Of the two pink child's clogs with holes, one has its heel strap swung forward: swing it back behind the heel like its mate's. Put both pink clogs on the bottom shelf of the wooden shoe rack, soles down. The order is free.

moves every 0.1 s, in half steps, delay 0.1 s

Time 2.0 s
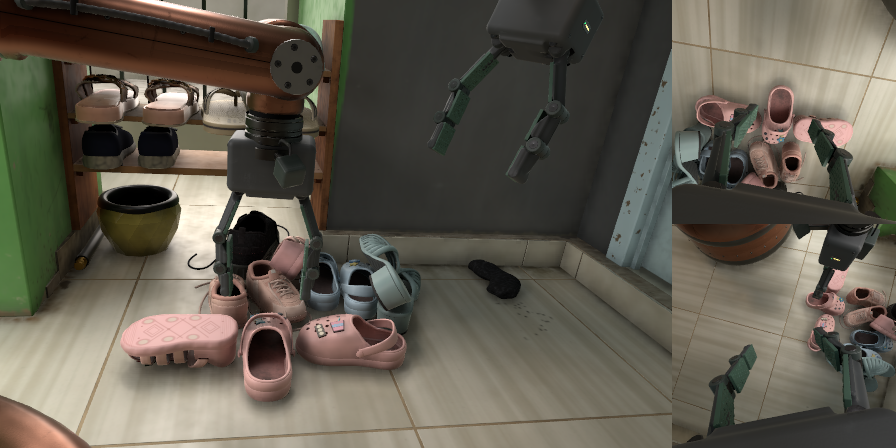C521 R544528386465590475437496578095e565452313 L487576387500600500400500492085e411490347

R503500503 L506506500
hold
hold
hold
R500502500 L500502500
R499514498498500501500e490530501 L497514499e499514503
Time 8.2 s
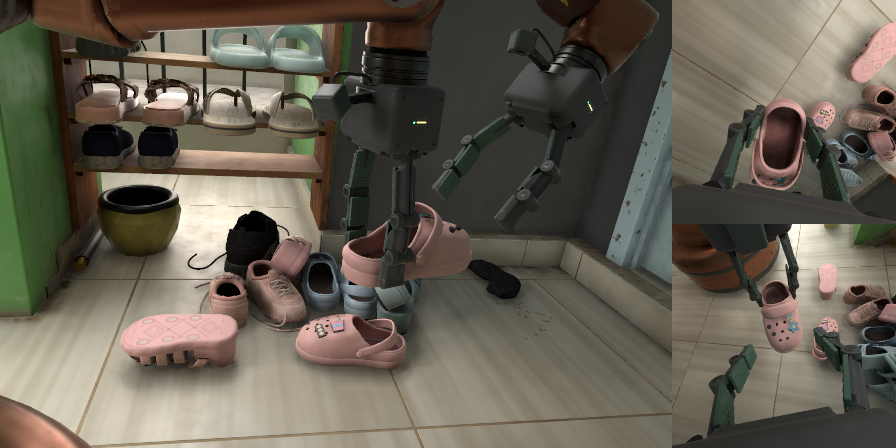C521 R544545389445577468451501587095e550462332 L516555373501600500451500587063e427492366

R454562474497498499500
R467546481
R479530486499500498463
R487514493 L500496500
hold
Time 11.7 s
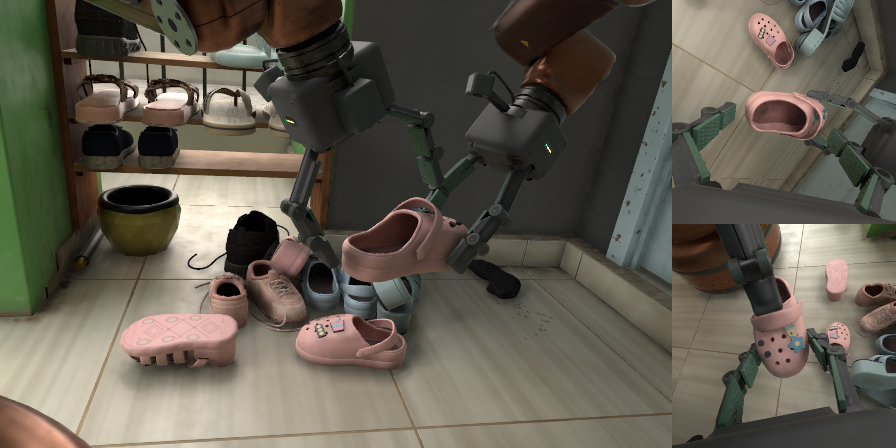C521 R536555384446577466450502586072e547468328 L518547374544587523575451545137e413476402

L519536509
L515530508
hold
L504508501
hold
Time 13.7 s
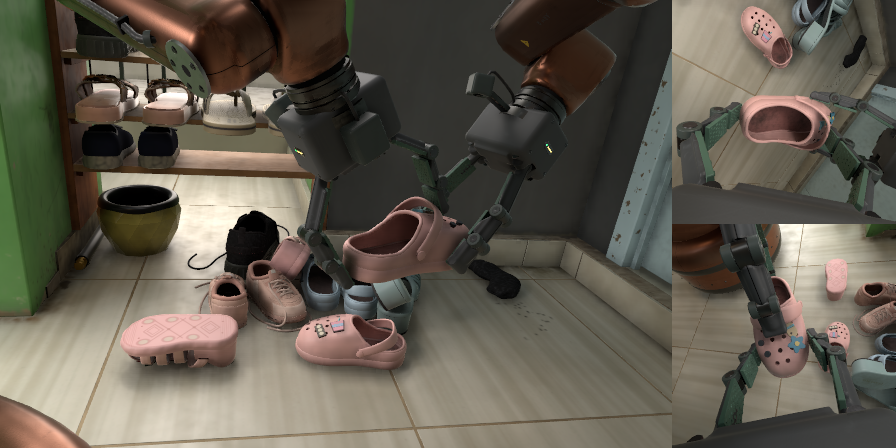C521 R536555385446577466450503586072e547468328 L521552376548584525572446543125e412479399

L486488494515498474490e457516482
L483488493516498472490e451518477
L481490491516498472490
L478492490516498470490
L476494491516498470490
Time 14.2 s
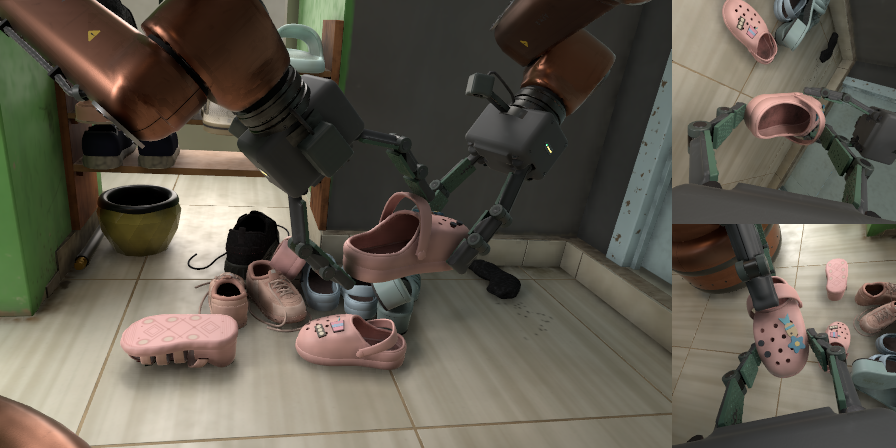C521 R536555385446577466450503586072e547467329 L517549373564569535559428536113e402483393

L476498489516498470490
L476500491515498472490
L477504488515498474490
L480506489514498477490
L482508489512498477490
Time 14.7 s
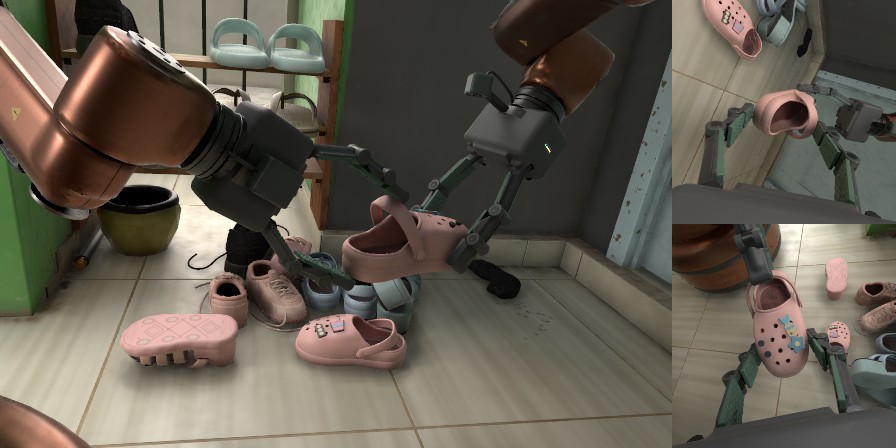C521 R536555385446577467450503587072e547468328 L512549371576550542542413526092e393486387

R500498500501500502500 L482510491509500481490
L485512492508500485490
L487512493505500488490
L492510494504500492490
R500496500 L494508495503500495490
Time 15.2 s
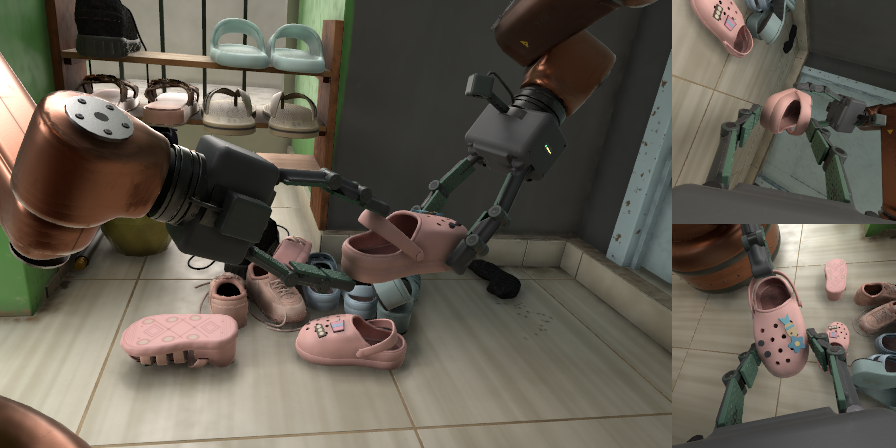C521 R536555385446577467450502587072e547468328 L509551369581537545531407521070e391488383

L497506497502500499490
L499504498500500500490
L501500502498500501490
L503500501498500501490
hold
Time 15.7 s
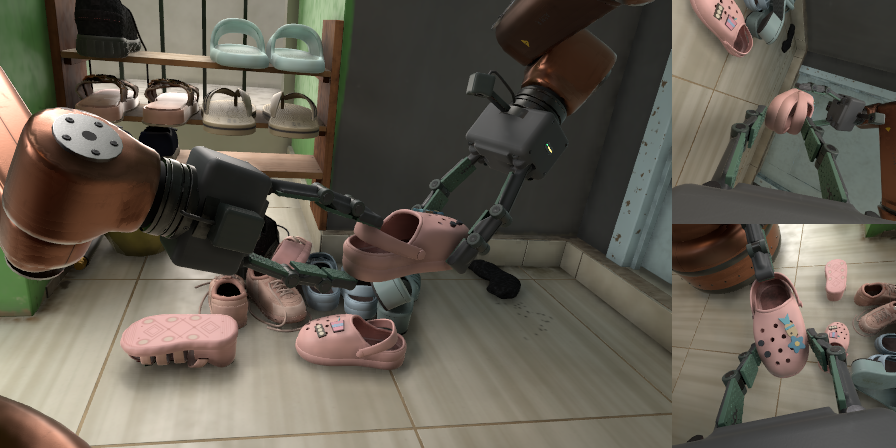C521 R536555385446577466450502587072e547467329 L509552369581536546530407520058e391488382

hold
L500500500499500503530
L498498501
L496498499
L493496498495496497500e499498503
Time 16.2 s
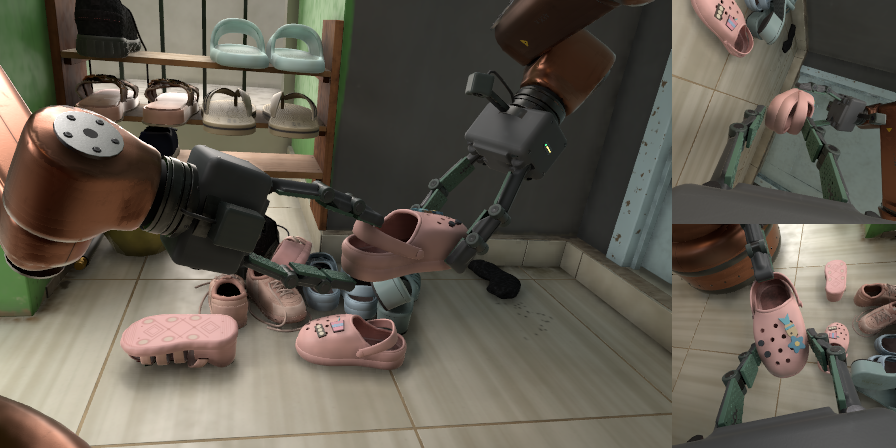C521 R536555385446577467450502587072e547468328 L509552369581537546531407521070e391488383

L494498495464484480500
L497498497431468461500
L499498498401456445500e475510474
L500498500391450439500
L500498500388448436500
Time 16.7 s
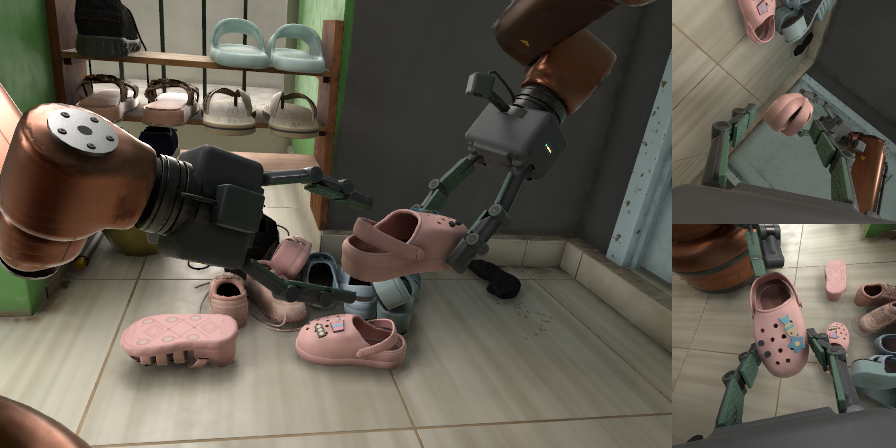C521 R536555385446577467450502587072e547468328 L508552368581537546500423563088e388489379

L500500500386448437500e478508469
L498500501386450437500
L500500500393452439500
L503500501425466454500
L507504502461482468500
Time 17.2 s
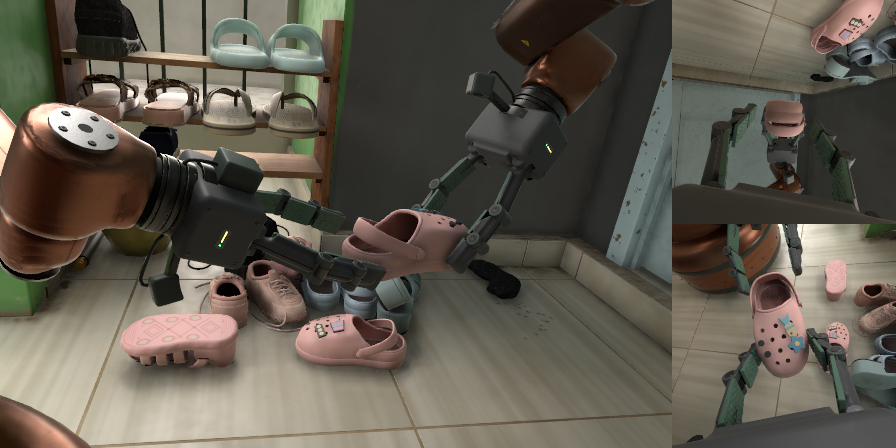C521 R536555385446577467450502587072e547467328 L508552368581537546452495588088e384491372

L513508509495494476500
L520512511509498476500
L525514513516498472500
L525514513516500472500
L519510509514500477500
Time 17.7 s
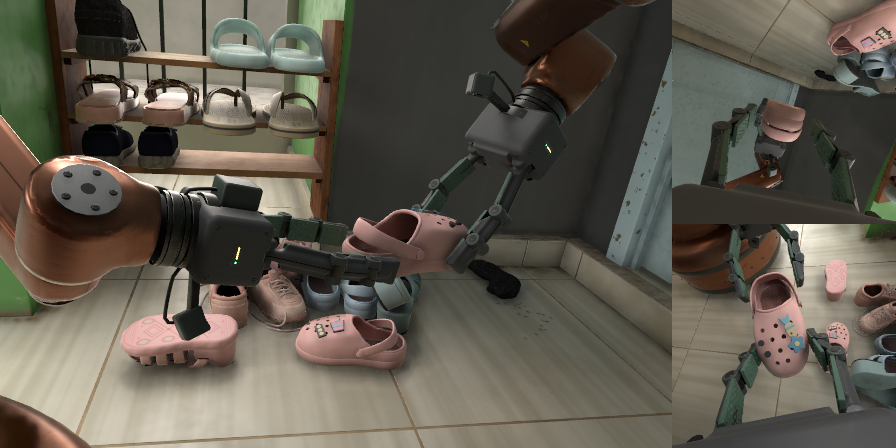C521 R536555385446577467450502587072e547468328 L512554370585520549449503586088e391493371

L513506507509502482460
hold
L505502503
hold
hold
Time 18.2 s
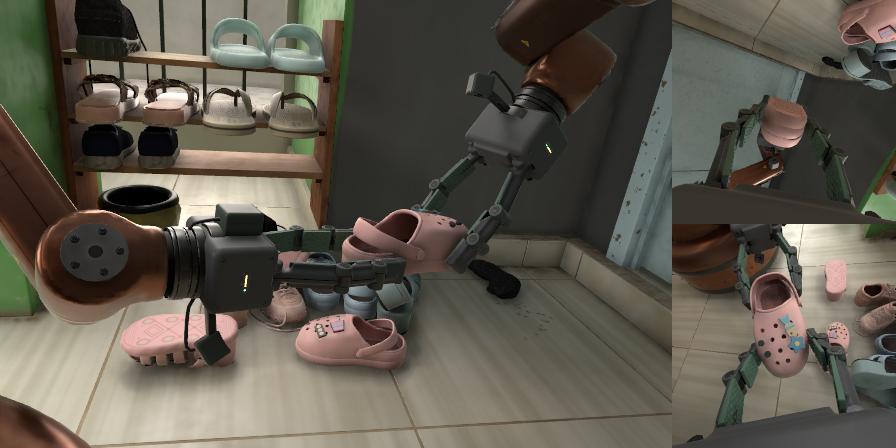C521 R536555385446577467450502587072e547468328 L514555371586511549450503587066e396494371

hold
L500500500
hold
hold
hold
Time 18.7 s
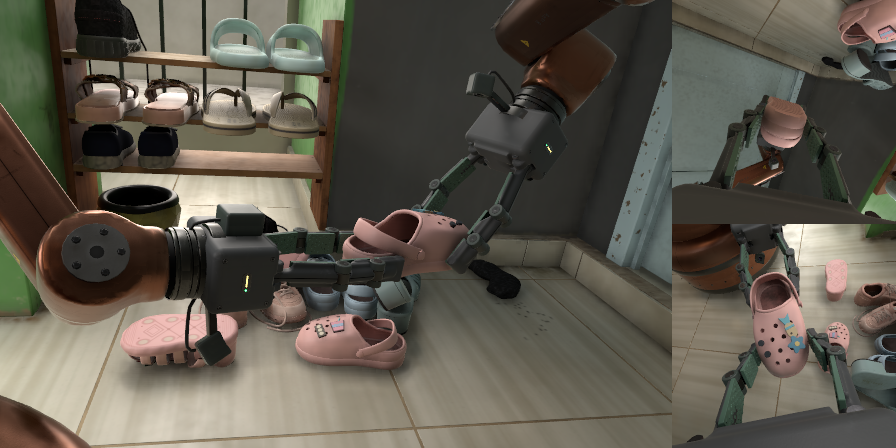C521 R536555385446577467450502586072e547467328 L514555371586511549450503587063e396494371

hold
R500498500500500500522
R503494501
R511482507
R525466513
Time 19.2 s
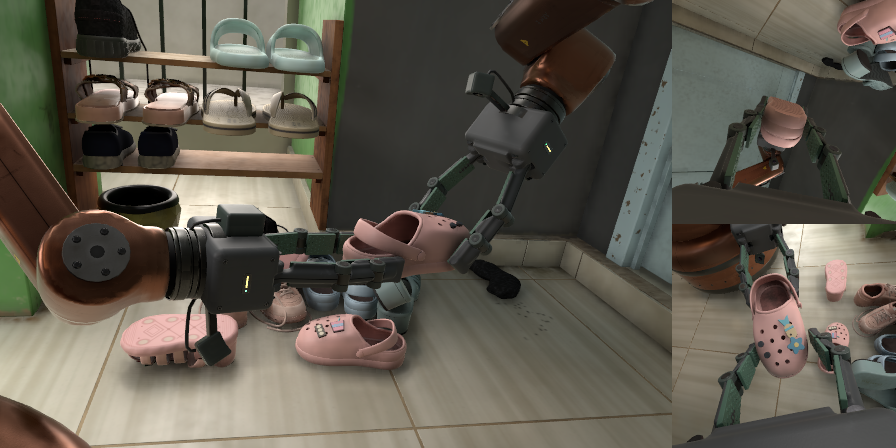C521 R536554385446577467450502586087e548467329 L514555371586512549450503587063e396494371

R543438524
R556420533e531448532 L499498503502498499500
R557418535 L490500509502496499500
R546434528 L479500521502490499500
R528460515 L457504543500484500500
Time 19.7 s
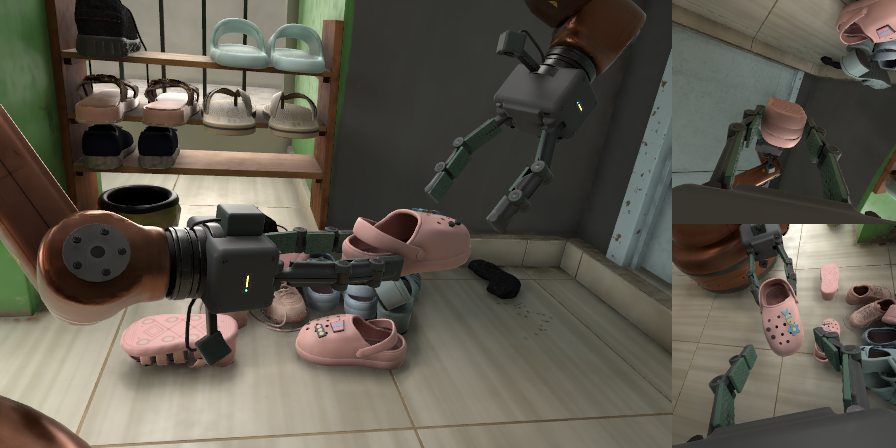C521 R546541391446577467450502586094e552459334 L513555373585511551449502586063e396494370

L436506564500476500500
L418508580500468500500e459496496
L408508589502464499500
L404506595502460499500
L400508598502460499500
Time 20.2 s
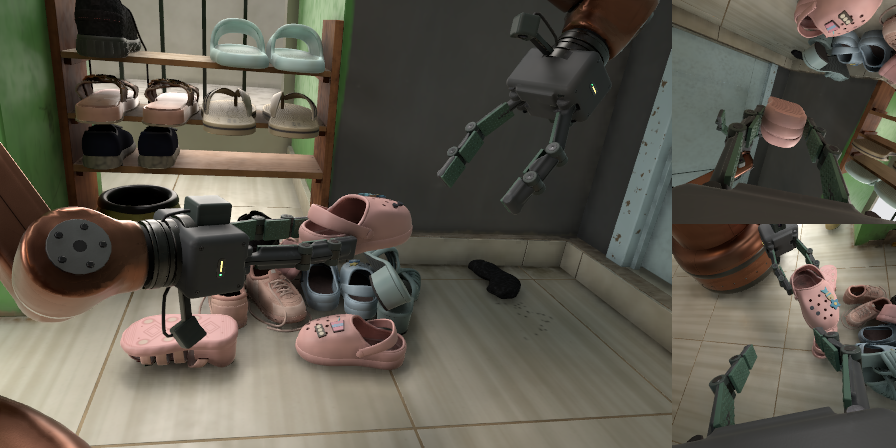C521 R548538392446577467450502586094e553457335 L497557388573512567432502573063e388493369

L400508598500460500500
L398510598500460500500
L400508598503458501500
L400508598503456501500
L405506600503452501500e495504485
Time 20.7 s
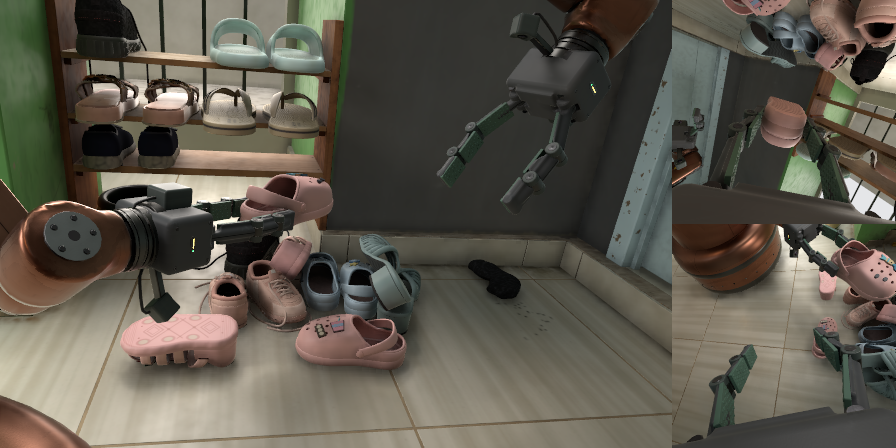C521 R547538392446577467450502586094e553457335 L477559408551511585414501551063e381493367

L406506602500446500500e507506483
L409506606502438499500
L413504604500434500500
L421504598501436502500
L432502584501442502500
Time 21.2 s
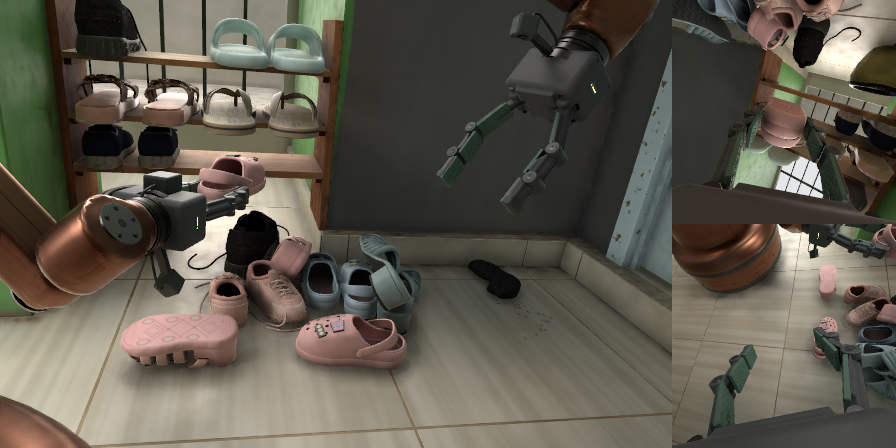C521 R547538392446577467450502586094e553457335 L458560429513511599401501513063e385495363

L451502563501456502500
L467500542500468500500
L484500522
hold
hold
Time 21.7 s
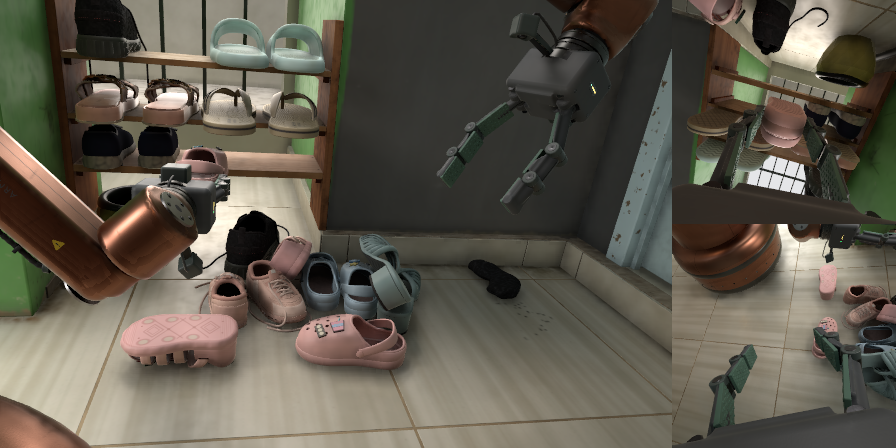C521 R547538392446577467450502586094e553457335 L451561438491511599400501490063e392496361

hold
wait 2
L497498518
L495498539
L491496574
L490496602
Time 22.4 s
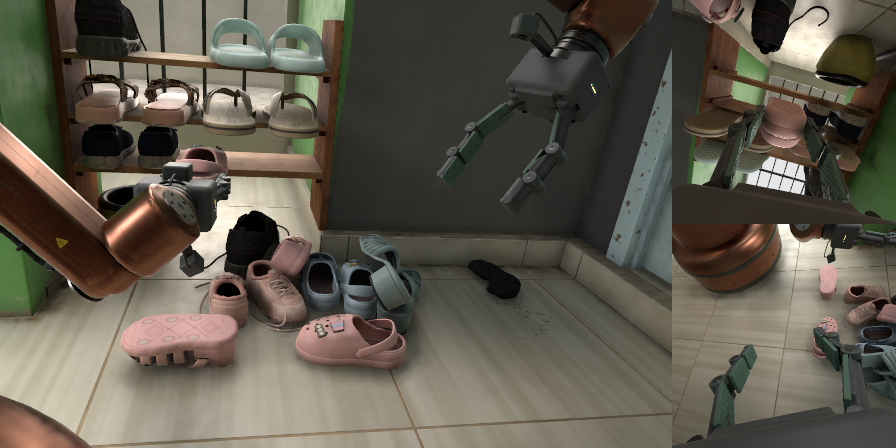C521 R547538392446577467450502586094e553457335 L450561442491511599400501491063e393495364

L487496621
L486496630
L485496628
L487498621
L489500606
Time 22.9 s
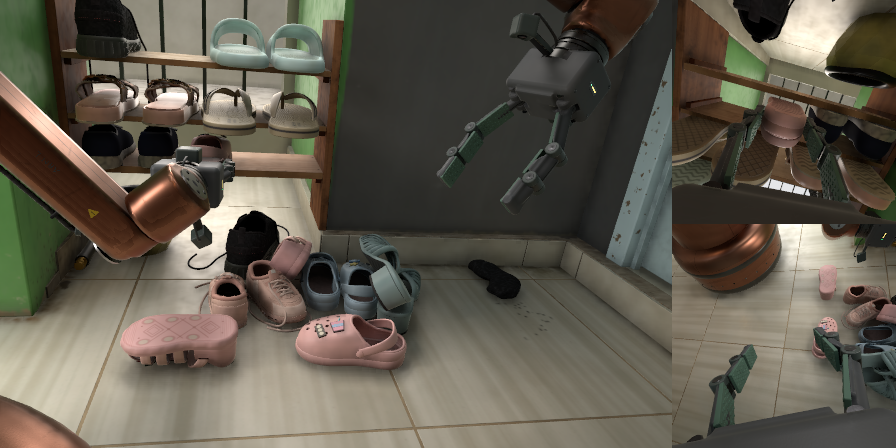C521 R547538392446577467450502586094e553457335 L447560466491511599400501491063e398492376

L492504588
L495506558
L498508534498500501517
L498508513
hold
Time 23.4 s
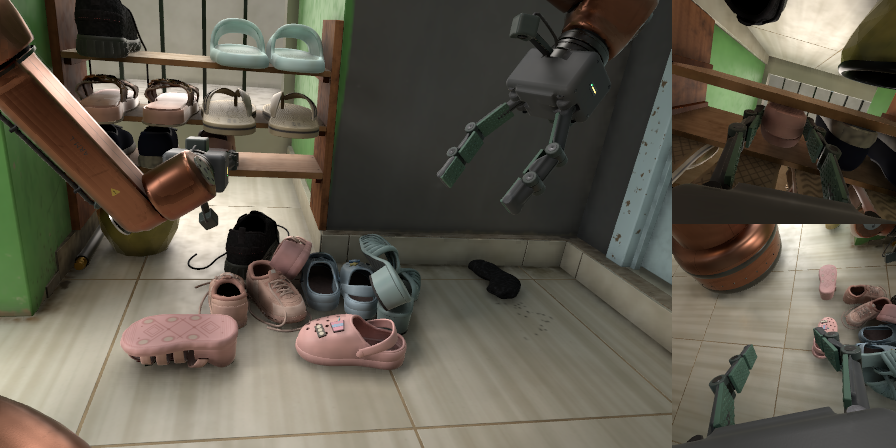C521 R548538392446577467450502586094e553457335 L446561481491511599400500491065e405490381

L499502503
hold
L500500500
hold
hold
hold
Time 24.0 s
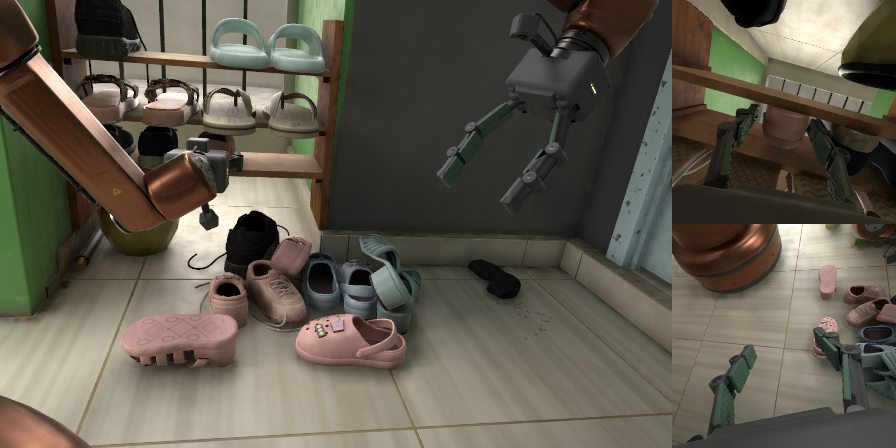C521 R547538392446577467450502586094e553457335 L446562481491511599400500491080e405490381

hold
L500498487
L501498470
L504498438
L508496410
L511496386e448518455
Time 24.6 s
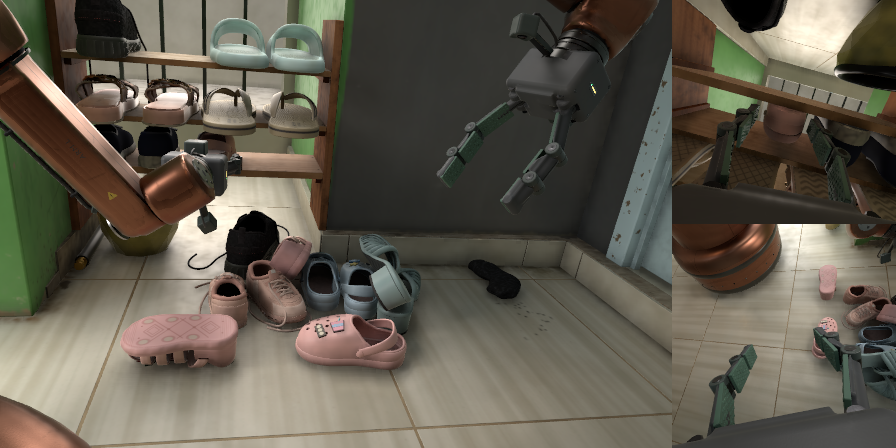C521 R547538392446577467450502586094e553457335 L446562473491512599400500491080e400491378

L513494373499500498500e452518448
R502498499 L519496373496498495500
R503498497 L531500377490494486460
R507496496 L552506392479486473460
R510498491501502502500 L572516407467480460460
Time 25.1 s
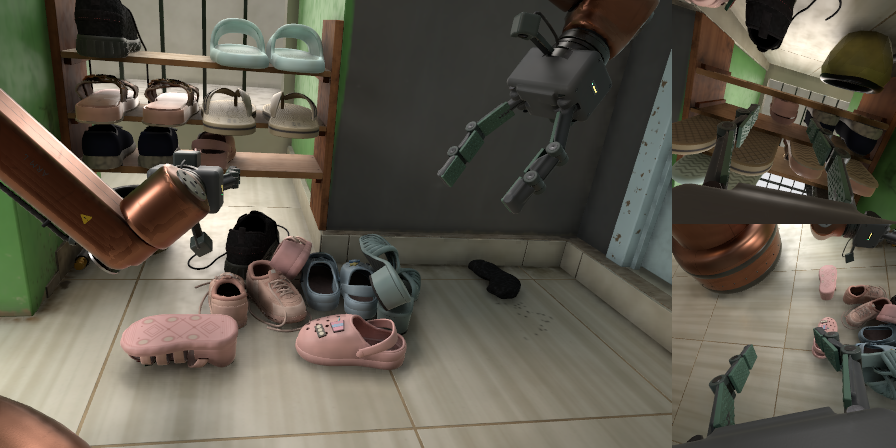C521 R548538391446577467450502586094e553457335 L451562448489518598401506488076e393495366

R512496490 L592520419457474450460
R513494488 L601524427451472444462e552514452
R514494490 L606524430446470441500
R513494488500502500500 L607526432446470439500
R511494488 L610524430446468439500
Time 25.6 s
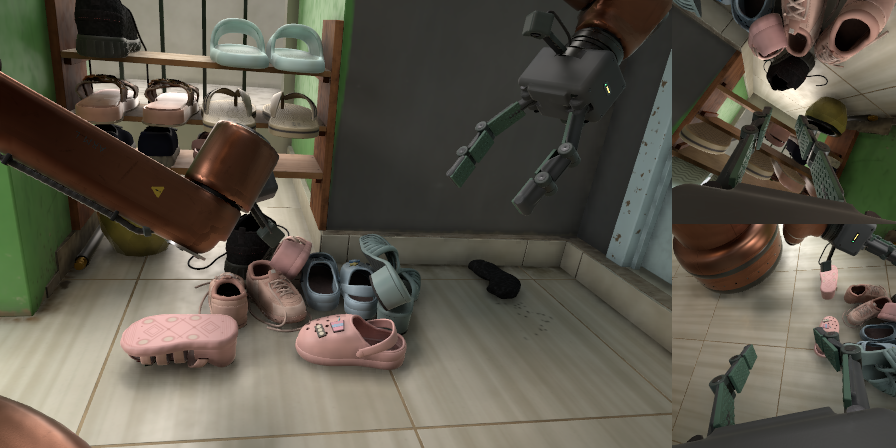C521 R550537389445577467451501587094e556458332 L471566433485554583414534462032e403498356

R511494488 L610526428446466441500
R514494490 L610526428445464444500e575498464
R512494490 L610528428444462446500e579494471
R512494490499502503500 L612528428442460449500e583488477
R511496488 L613528425441458451500e585486478
